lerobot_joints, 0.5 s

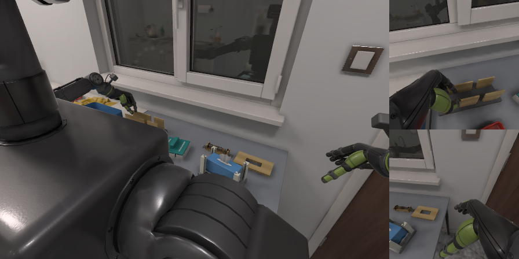R joints -6 65 31 105 87 -72 28, 437 -427 204, 13 56 -82, 98 -22 1, 96, tips 15 -12 123, 21 106 124, 4 106 125, -13 107 122, -28 104 102. L joints 51 57 -37 68 88 -61 9, 590 401 115, 1 -49 -87, -100 -8 4, 4, tips 15 -33 125, 16 -60 126, 6 -44 74, -10 -40 66, -22 -39 59. Torso joints 350. Base. Camera -67 -248 541, 78 35 -52, 43 -90 3
{"right_j1.pos": -5.6, "right_j2.pos": 64.7, "right_j3.pos": 31.3, "right_j4.pos": 104.8, "right_j5.pos": 87.4, "right_j6.pos": -72.5, "right_j7.pos": 27.8, "right_grip.pos": 100, "right_thumb_x.pos": 15.0, "right_thumb_y.pos": -12.1, "right_thumb_z.pos": 123.1, "right_index_x.pos": 21.1, "right_index_y.pos": 105.7, "right_index_z.pos": 124.2, "right_middle_x.pos": 3.9, "right_middle_y.pos": 106.3, "right_middle_z.pos": 125.3, "right_ring_x.pos": -12.5, "right_ring_y.pos": 106.7, "right_ring_z.pos": 121.6, "right_little_x.pos": -28.1, "right_little_y.pos": 104.4, "right_little_z.pos": 102.2, "left_j1.pos": 51.1, "left_j2.pos": 57.1, "left_j3.pos": -36.9, "left_j4.pos": 67.5, "left_j5.pos": 88.3, "left_j6.pos": -61.2, "left_j7.pos": 9.3, "left_grip.pos": 4, "left_thumb_x.pos": 15.0, "left_thumb_y.pos": -33.0, "left_thumb_z.pos": 124.6, "left_index_x.pos": 16.0, "left_index_y.pos": -60.3, "left_index_z.pos": 125.8, "left_middle_x.pos": 6.0, "left_middle_y.pos": -43.6, "left_middle_z.pos": 74.2, "left_ring_x.pos": -9.8, "left_ring_y.pos": -40.0, "left_ring_z.pos": 66.0, "left_little_x.pos": -21.6, "left_little_y.pos": -39.0, "left_little_z.pos": 59.3, "t1.pos": 350.1, "forward.pos": 0.0, "left.pos": 0.0, "turn_left.pos": 0.0}

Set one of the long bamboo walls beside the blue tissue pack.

{"right_j1.pos": -5.6, "right_j2.pos": 64.7, "right_j3.pos": 31.3, "right_j4.pos": 104.8, "right_j5.pos": 87.4, "right_j6.pos": -72.5, "right_j7.pos": 27.8, "right_grip.pos": 100, "right_thumb_x.pos": 14.9, "right_thumb_y.pos": -12.0, "right_thumb_z.pos": 123.1, "right_index_x.pos": 21.1, "right_index_y.pos": 105.6, "right_index_z.pos": 124.3, "right_middle_x.pos": 3.9, "right_middle_y.pos": 106.3, "right_middle_z.pos": 125.3, "right_ring_x.pos": -12.6, "right_ring_y.pos": 106.7, "right_ring_z.pos": 121.6, "right_little_x.pos": -28.2, "right_little_y.pos": 104.3, "right_little_z.pos": 102.2, "left_j1.pos": 48.2, "left_j2.pos": 56.1, "left_j3.pos": -36.5, "left_j4.pos": 65.9, "left_j5.pos": 89.0, "left_j6.pos": -58.8, "left_j7.pos": 6.2, "left_grip.pos": 0, "left_thumb_x.pos": 15.0, "left_thumb_y.pos": -40.2, "left_thumb_z.pos": 124.6, "left_index_x.pos": 16.5, "left_index_y.pos": -52.0, "left_index_z.pos": 126.0, "left_middle_x.pos": 6.0, "left_middle_y.pos": -43.6, "left_middle_z.pos": 74.6, "left_ring_x.pos": -9.9, "left_ring_y.pos": -40.3, "left_ring_z.pos": 66.6, "left_little_x.pos": -21.0, "left_little_y.pos": -39.0, "left_little_z.pos": 59.3, "t1.pos": 350.1, "forward.pos": 0.0, "left.pos": 0.0, "turn_left.pos": 0.0}
